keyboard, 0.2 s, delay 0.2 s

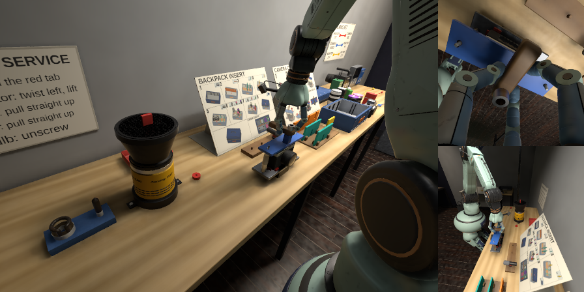R 229 292 596, -1 100 0, 74 1 68, 31, tips 0 -17 150, 22 17 147, -21 17 146. Base. Camera 1278, 4 53 85, 100 -7 0

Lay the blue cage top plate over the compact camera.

> z5 thumb 0 -6 0 index 4 3 0 middle -3 3 0
